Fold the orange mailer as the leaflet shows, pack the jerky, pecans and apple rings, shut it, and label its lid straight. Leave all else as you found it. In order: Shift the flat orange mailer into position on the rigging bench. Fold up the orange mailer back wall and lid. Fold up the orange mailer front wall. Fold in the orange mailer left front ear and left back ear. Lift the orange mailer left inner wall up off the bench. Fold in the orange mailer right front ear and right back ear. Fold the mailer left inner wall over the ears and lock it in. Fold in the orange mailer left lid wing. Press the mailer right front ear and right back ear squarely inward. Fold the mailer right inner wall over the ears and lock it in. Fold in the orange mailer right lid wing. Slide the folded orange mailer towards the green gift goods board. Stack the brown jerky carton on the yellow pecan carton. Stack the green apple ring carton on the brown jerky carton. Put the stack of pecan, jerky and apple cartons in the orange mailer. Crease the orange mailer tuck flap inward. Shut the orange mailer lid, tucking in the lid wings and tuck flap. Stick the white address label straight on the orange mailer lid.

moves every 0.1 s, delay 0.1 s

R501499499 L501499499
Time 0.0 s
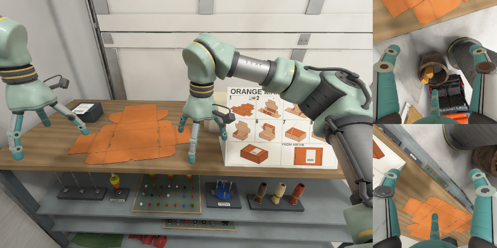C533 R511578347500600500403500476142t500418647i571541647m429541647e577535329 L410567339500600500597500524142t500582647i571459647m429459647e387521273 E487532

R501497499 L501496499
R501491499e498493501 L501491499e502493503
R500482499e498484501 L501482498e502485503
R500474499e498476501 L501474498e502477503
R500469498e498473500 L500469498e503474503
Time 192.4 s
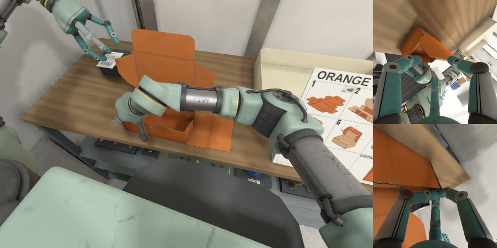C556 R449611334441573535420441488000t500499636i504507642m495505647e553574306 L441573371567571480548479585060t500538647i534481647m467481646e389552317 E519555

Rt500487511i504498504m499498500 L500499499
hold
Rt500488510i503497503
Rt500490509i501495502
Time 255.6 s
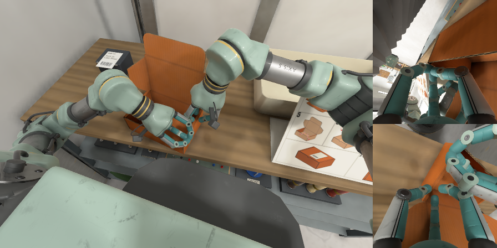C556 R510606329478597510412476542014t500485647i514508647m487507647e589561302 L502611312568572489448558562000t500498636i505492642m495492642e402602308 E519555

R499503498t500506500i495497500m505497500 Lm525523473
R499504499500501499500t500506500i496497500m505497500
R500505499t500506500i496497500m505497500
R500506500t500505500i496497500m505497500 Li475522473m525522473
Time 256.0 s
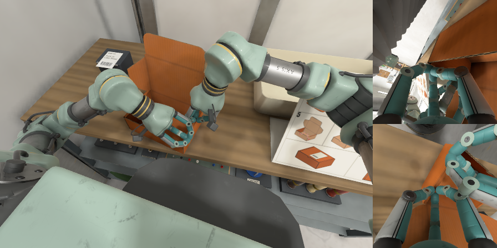C556 R510607329479597510413476543002t500492647i509505647m492505647e588562303 L502611312568573489448559562000t500498636i505492642m495492642e402602309 E519555

R500506500t500503499i495497499
R499508499t500505497i495497497m505496497
R499510499t500507497i494496497m506496497 Li475521474m525521474
R500513499i494497497m506496497
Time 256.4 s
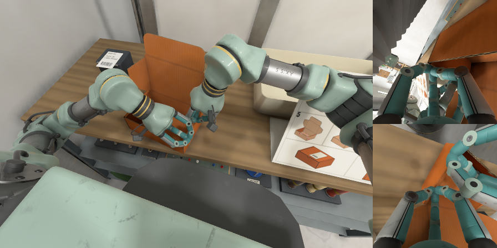C556 R510608329479597511413476543000t500493647i507504647m494504647e589563303 L502611313568573488448559562000t500498636i505492642m495492642e402602309 E519555

R500515499t500506497
R500517499m506496497
R500519499 Li475522474
Rm506497497
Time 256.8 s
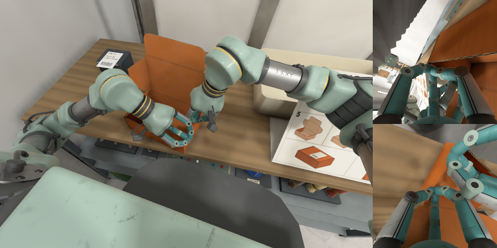C556 R510609330478597512413475543000t500494647i507504646m494504647e589563303 L502611313568573489448559562000t500498636i505492642m495492642e402602309 E519555

Rt500510495i489493494m512493494
Rt500521487i476486482m525485482 Li475522473
Rt500530478i466480469m535479468
Rt500530477i466479468m535479467
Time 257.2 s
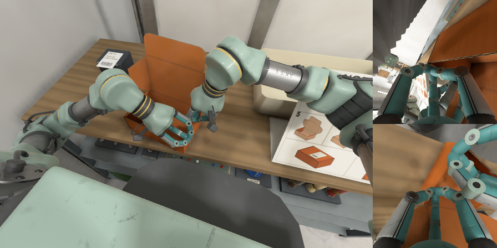C556 R511609330478597512413475543000t500496647i505505645m495505645e589564303 L502611313568573488448559562000t500498636i505492642m495492642e402602309 E519555

hold
hold
hold
hold
Li475523473
hold
Li475522473m526521474
Lm526520474
hold
hold
hold
Lm525521474
hold
Li475523473
hold
hold
Li475522473
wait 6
Li475523473
Lm525522473
hold
Rt500529478i468480469m534479468 Li475522473m525521474
Rt500516488i480486482m522486482 L496507499
Rt500488499i506501498m495501498 L495507499
R499513497t500473501i526513502m475513502 L493507500m526520474
R499506497t500468502i530515503m470515503 L493507500m526521474
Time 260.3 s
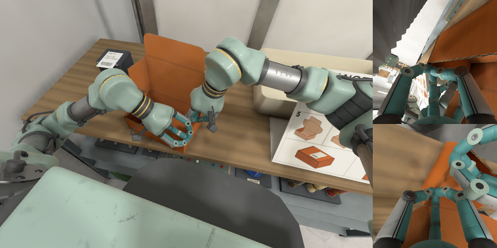C556 R510610330478597512413475543000t500492644i506505642m494505642e589564303 L502611313568573488448559562000t500498636i505492642m495492642e401601309 E519555

R499499498t500475501i534516505m466516505 L494507500t500486491i473523474m527521474
R498493497t500489500i532513503m472513503 Lt500485491i472523473m528522473
R499486492i525508500m483508500 Lt500485491i471524473m529523473
R502483486501499500500i521505499 Lt500484491m530524472
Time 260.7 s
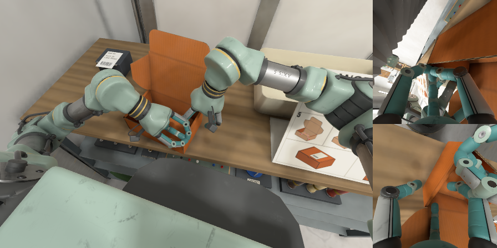C556 R511610329479597510413477544062t500462647i530522646m464521646e589564302 L500611312568572489448558563000t500498637i505491643m495491643e399601307 E519555

R506481478i518503499m493502500 Li470525471m531525471
R510481471i517502499m497500500 Lt500483489i469525470
R511486468502495501500i518497499m500499501 Lt500513508i505505503m496505502
R511489469503491500500i521494499m503498500 Lt500510507i503507502m499508501
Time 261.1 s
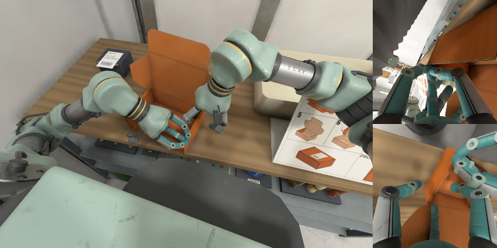C556 R514604324479597511415477546069t500461647i528529646m457524646e592560301 L500611311568572489449558564003t500496639i505489645m496489646e399601306 E519555

R509490475505486500500i524494500m507496500 Lt500509507m500509500
R509489486508484500500i514500500m508496500 Lt500508507i501508501
R511489492509482501500i492498501m507497500 Li500509501m504508498
R512489493509482501500i485498501
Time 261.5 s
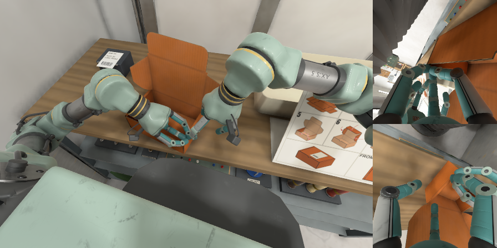C556 R518600317477596514408473530073t500461647i550521646m464520647e599559299 L500611313568572488448559562005t500496640i506487647m492490649e400601307 E519555

R512489493509481501500i485499501 Lt500509506i498511499
R511489494509481501500 Lt500501501i489516491m517516488
R511489494509481501500 Lt500491494i476523478m530523474
R511490494508482501500 Lt500483487i467528465m539528460
